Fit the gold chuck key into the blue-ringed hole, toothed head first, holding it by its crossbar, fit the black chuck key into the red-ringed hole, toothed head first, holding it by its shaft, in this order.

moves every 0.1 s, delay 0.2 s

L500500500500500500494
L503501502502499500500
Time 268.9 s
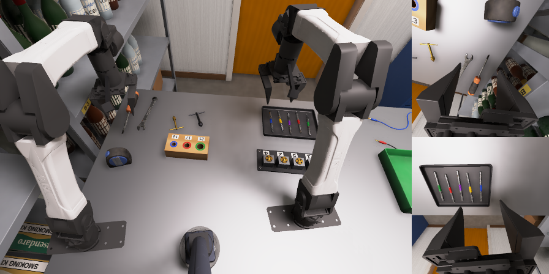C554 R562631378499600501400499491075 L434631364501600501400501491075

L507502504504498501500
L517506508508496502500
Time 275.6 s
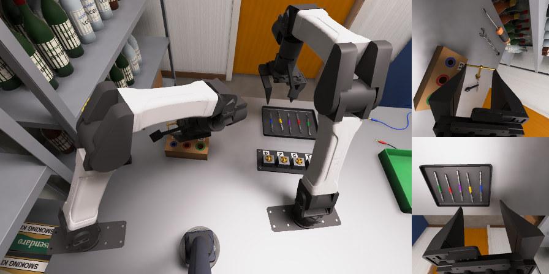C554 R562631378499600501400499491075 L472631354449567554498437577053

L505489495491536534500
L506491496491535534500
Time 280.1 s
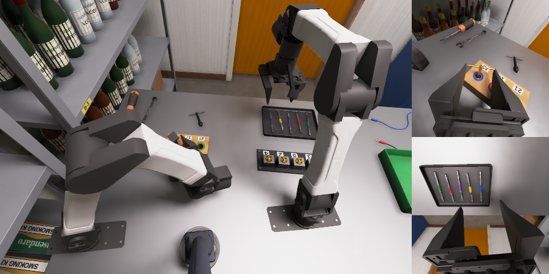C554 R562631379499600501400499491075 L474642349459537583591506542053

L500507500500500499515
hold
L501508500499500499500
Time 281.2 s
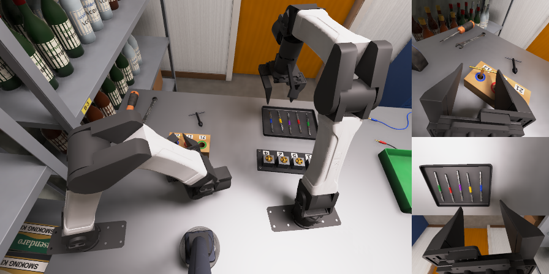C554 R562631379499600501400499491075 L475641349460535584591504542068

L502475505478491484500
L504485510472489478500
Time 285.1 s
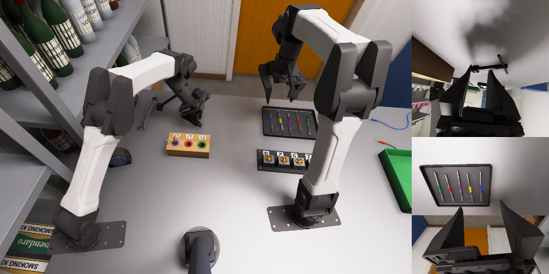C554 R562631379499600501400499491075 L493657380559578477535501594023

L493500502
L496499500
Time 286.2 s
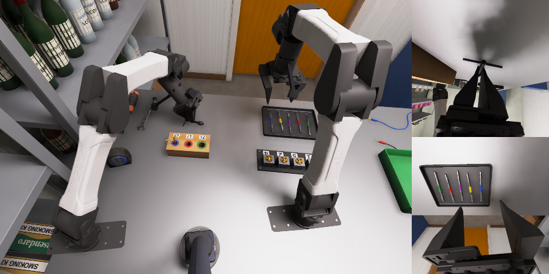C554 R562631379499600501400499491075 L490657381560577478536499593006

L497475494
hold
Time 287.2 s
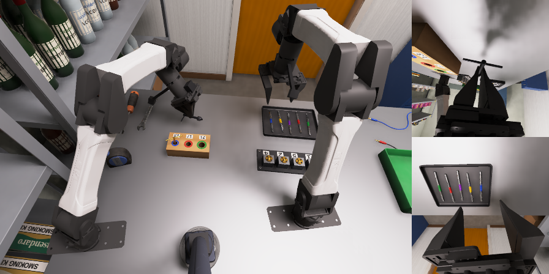C554 R562631379499600501400499491075 L490648379555580478539498592006

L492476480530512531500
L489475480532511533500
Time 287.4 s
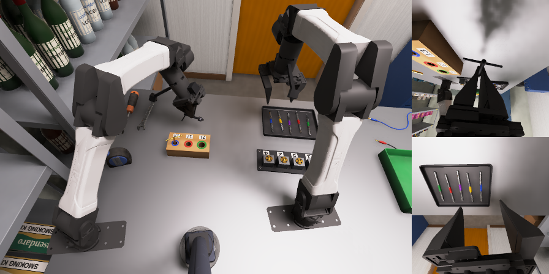C554 R562631379499600501400499491075 L491646376550585481542496590006

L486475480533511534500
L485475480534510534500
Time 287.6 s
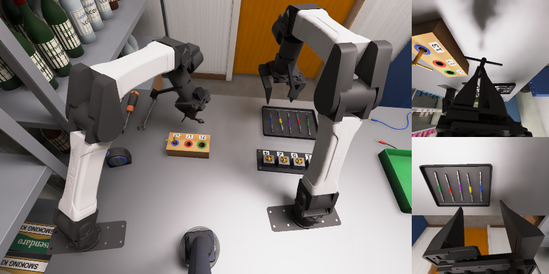C554 R562631379499600501400499491075 L491643371538592488550491586006

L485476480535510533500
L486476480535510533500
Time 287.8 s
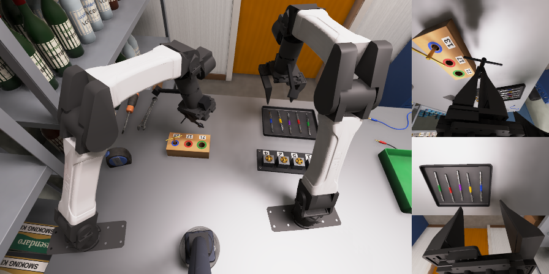C554 R562631379499600501400499491075 L491639365520598501560487579006

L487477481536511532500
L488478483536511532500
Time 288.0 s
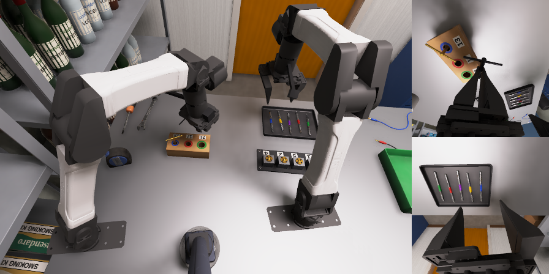C554 R562631379499600501400499491075 L490637361509599511566486574006

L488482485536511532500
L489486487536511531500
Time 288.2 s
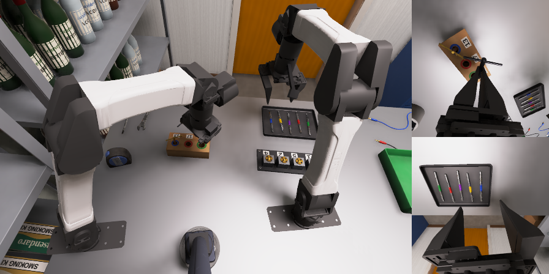C554 R562631379499600501400499491075 L489635356495597524573487567006

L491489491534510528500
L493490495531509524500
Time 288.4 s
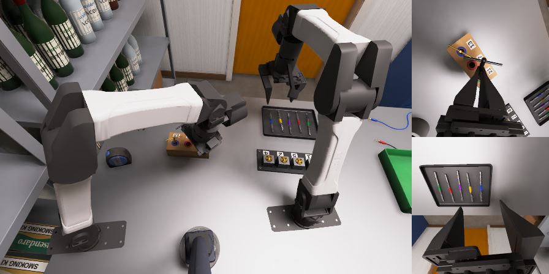C554 R562631379499600501400499491075 L488634351483591538580490559006

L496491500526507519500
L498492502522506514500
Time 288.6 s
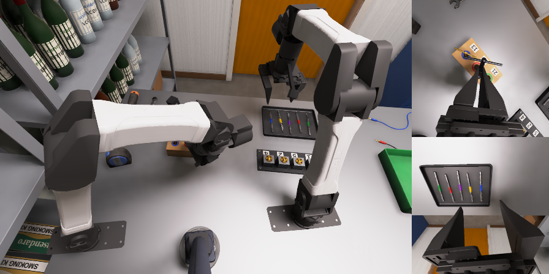C554 R562631379499600501400499491075 L487634348473581551585495553006

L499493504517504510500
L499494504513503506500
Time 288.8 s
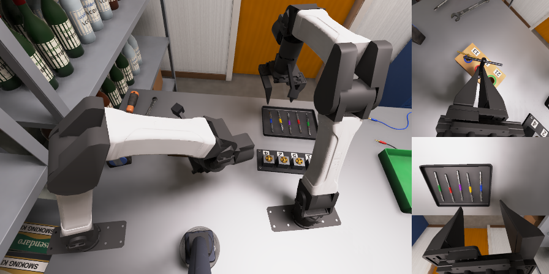C554 R562631379499600501400499491075 L486634346466570563588499547006

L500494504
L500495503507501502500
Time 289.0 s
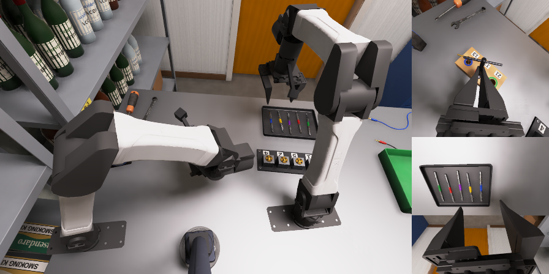C554 R562631379499600501400499491075 L486634346465564569589501545006

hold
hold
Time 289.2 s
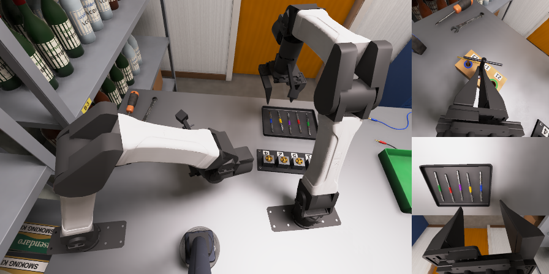C554 R562631379499600501400499491075 L486634347464561571590501545006

hold
L502500505506500502500
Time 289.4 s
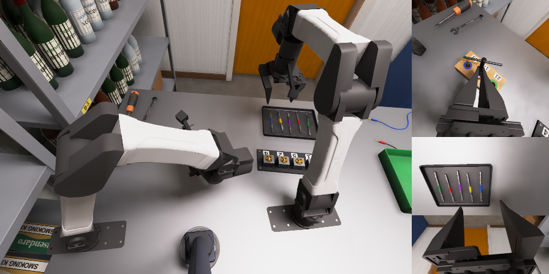C554 R562631379499600501400499491075 L486633347464560572590501544006

L503502507509500503500
L504504508511500503500
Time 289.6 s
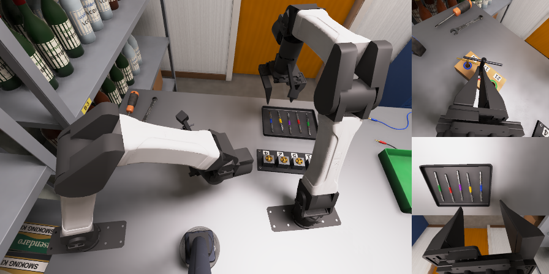C554 R562631379499600501400499491075 L486633347464559572590501544006

L505502508512500503500
L504500506
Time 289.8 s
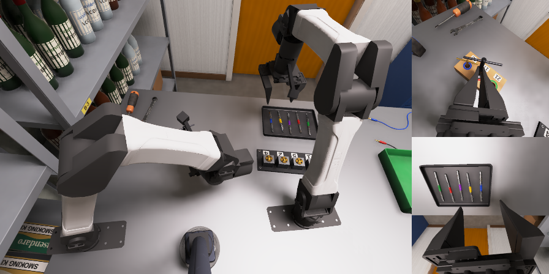C554 R562631379499600501400499491075 L486634347463558573590502544006

L503498505
hold
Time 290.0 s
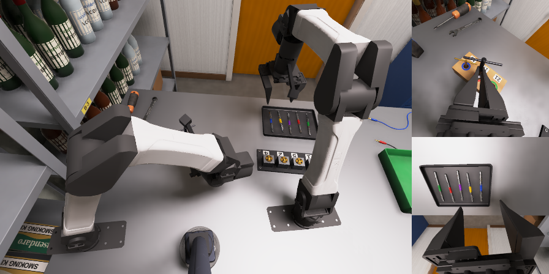C554 R562631379499600501400499491075 L486636348462554575590502544006

hold
hold
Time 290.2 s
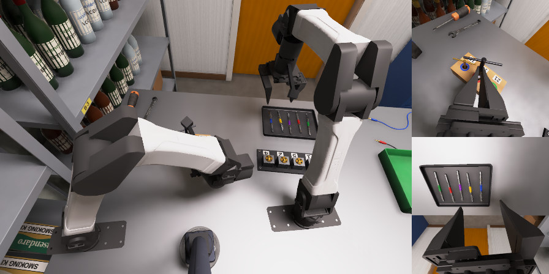C554 R562631379499600501400499491075 L487636349461551576590502544006

hold
L501499503504500500500
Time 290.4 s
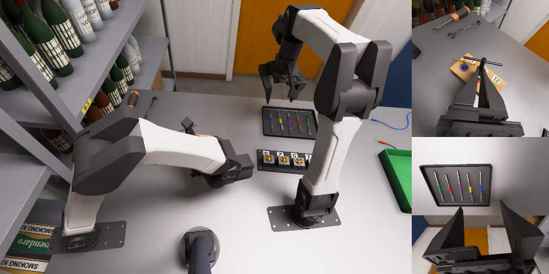C554 R562631379499600501400499491075 L487636349461551577590501544006

L500501503
L500503503
L500503502
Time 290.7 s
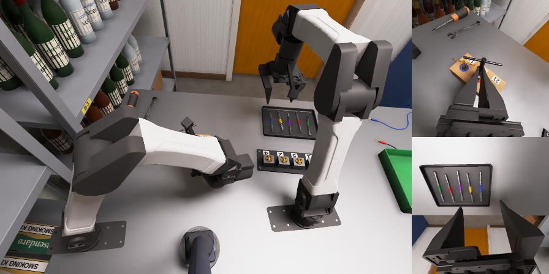C554 R562631379499600501400499491075 L487636349461551577590501544006

L501504502
L501504501
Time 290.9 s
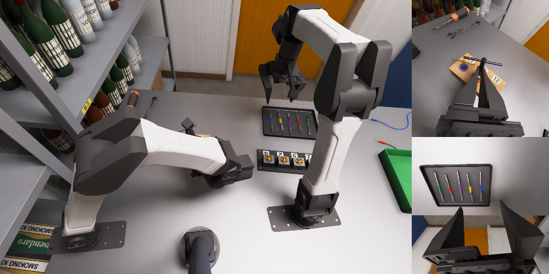C554 R562631379499600501400499491075 L486637349461550577590501545006

L501506501
L500507501
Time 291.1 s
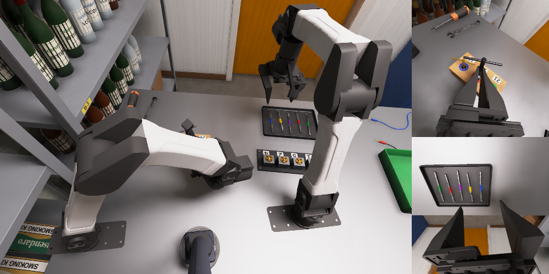C554 R562631379499600501400499491075 L486638349461550577590501545006

L500508501
L501509501
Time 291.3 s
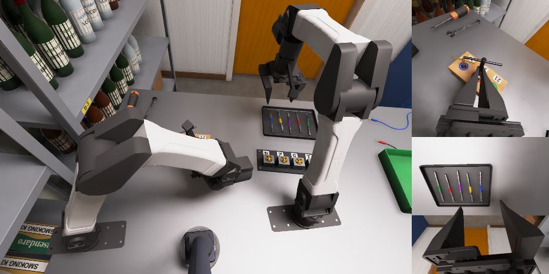C554 R562631379499600501400499491075 L487639349461550577590501544006

L501509501
L501510501
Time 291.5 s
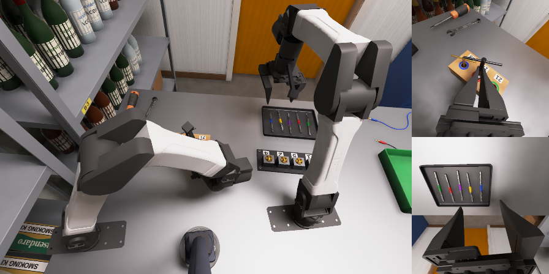C554 R562631379499600501400499491075 L486640349461550577590501544006

L501509501
L501507501
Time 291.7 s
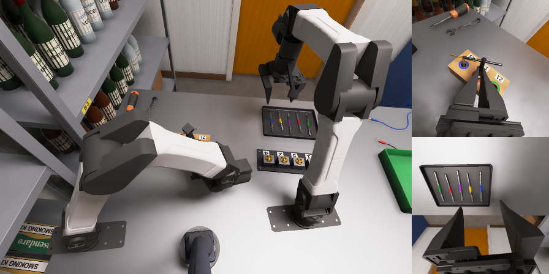C554 R562631379499600501400499491075 L486642349461549578590501544006

L501505501
hold
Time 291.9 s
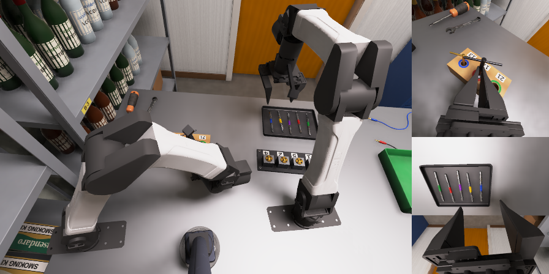C554 R562631379499600501400499491075 L486643349461549578590501544006

hold
hold
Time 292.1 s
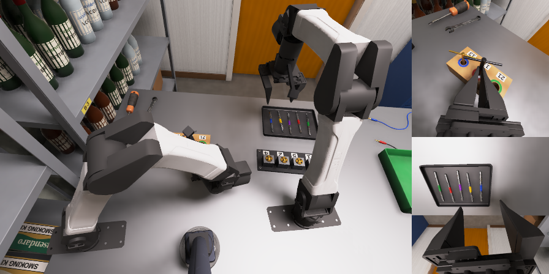C554 R562631379499600501400499491075 L486644349461549578590501544006

hold
L500503501
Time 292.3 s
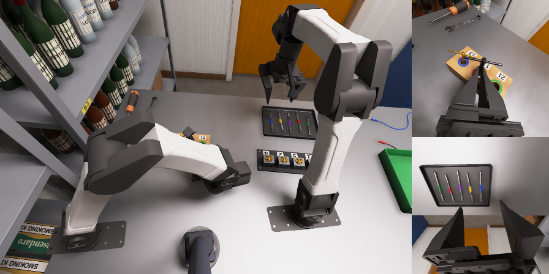C554 R562631379499600501400499491075 L487644349461549578590501544006

L500506500502500499517
hold
hold
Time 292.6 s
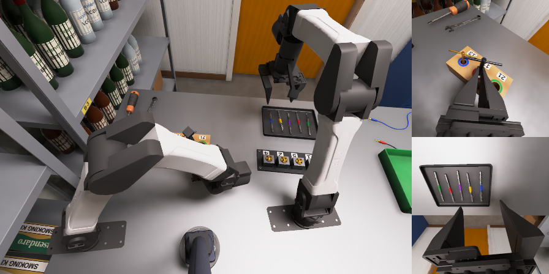C554 R562631379499600501400499491075 L486645349461549578590501544006

hold
L501503500500500499500
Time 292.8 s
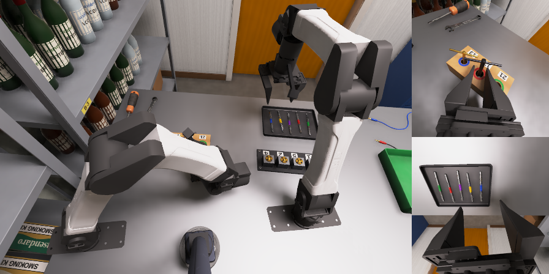C554 R562631379499600501400499491075 L486645349461548579590501544023

L502501495499500500500
L504498489498500501500
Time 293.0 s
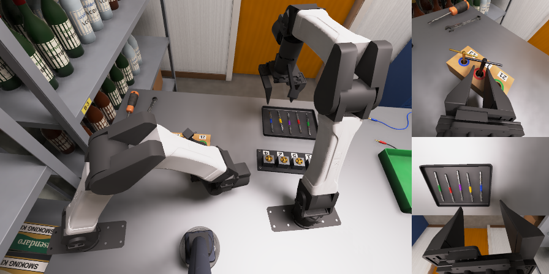C554 R562631379499600501400499491075 L486645349461548579590500544023

L507492482497499501500
L508488477
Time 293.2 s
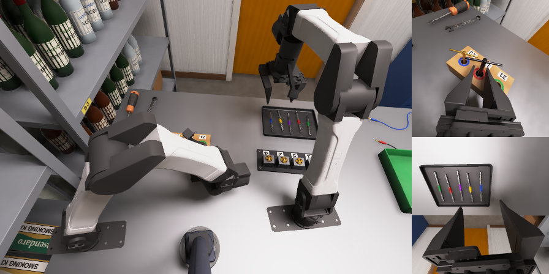C554 R562631379499600501400499491075 L487645349461548579590500544023

L504490480
L498494485
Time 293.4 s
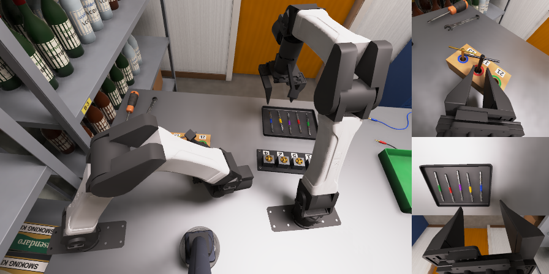C554 R562631379499600501400499491075 L489644347463548579590500543023

hold
hold
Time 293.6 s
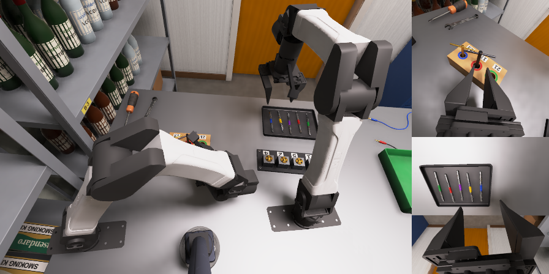C554 R562631379499600501400499491075 L491642344463549579590500543023

L496487498500499496500
L498471499502499490536
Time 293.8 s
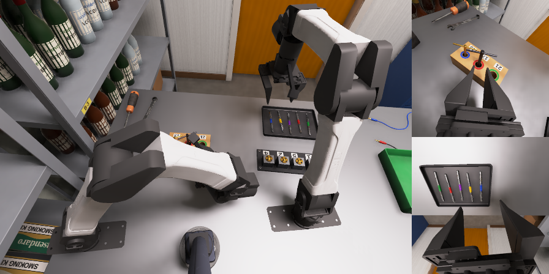C554 R562631379499600501400499491075 L490641343461549578590501544023

L499452499504499482500
L501442499505499478500
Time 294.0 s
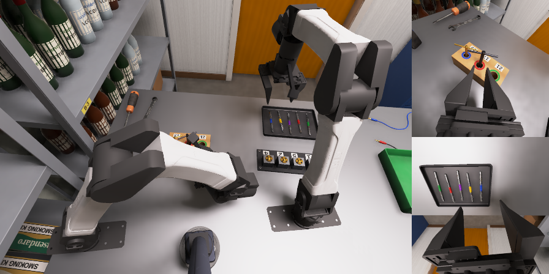C554 R562631379499600501400499491075 L490639343462549578590499544032

L500445498505499479500
L500455499504500483500
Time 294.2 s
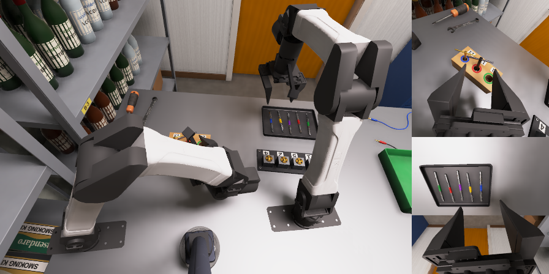C554 R562631379499600501400499491075 L490633343466551579589491544059

L499472499502500489500
hold
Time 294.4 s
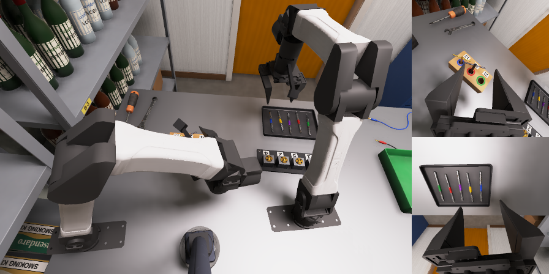C554 R562631379499600501400499491075 L490622342473552581587477543059

hold
hold
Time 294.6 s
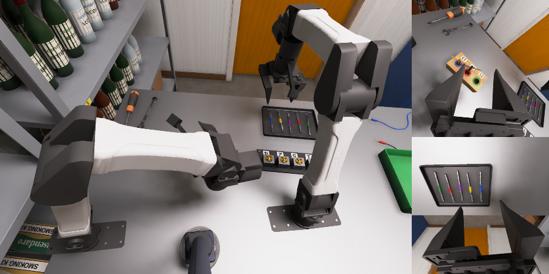C554 R562631379499600501400499491075 L490619342475552582586473543059

hold
hold
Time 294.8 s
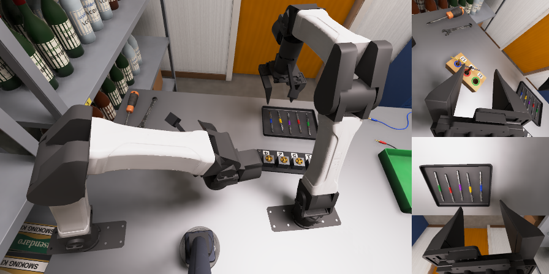C554 R562631379499600501400499491075 L490619342475552582586473543059

hold
hold
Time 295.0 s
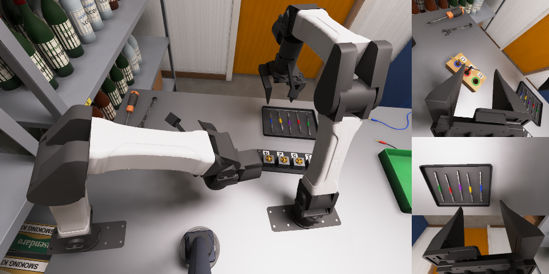C554 R562631379499600501400499491075 L490619342475552582586473543059

hold
hold
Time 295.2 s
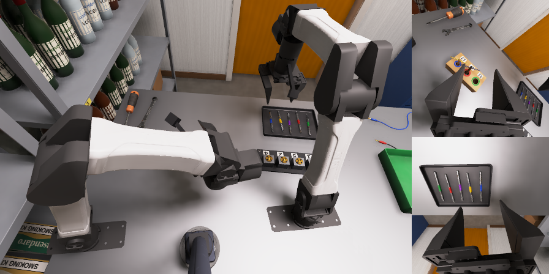C554 R562631379499600501400499491075 L490619342475552582586473543059

L500499499
hold
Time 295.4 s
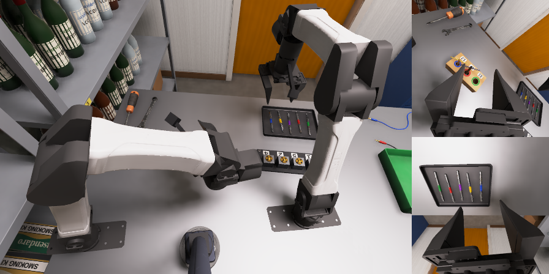C554 R562631379499600501400499491075 L490619342475552582586473543059

done
